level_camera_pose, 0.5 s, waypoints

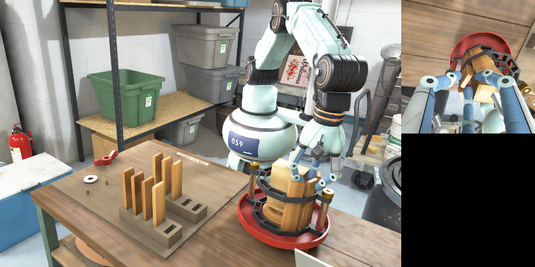R 271 359 589, -2 100 5, -54 -5 84, 29, tips 0 -22 147, 20 11 146, -19 11 146. Base. Camera 549, 2 39 92, 100 -4 0
R568590397498600505446495584029t500500500i500500500m500500500 B500500500

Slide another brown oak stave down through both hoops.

R555573397498600502441497581029
